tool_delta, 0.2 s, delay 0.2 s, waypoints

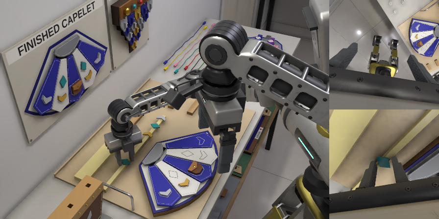R -136 940 895, 1 100 0, 89 0 46, 33. L 89 501 518, 0 100 0, -21 0 98, 110. Base. Camera 1800, 0 63 78, 100 0 0

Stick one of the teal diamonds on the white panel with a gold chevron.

R500500500501501501479 L500500500
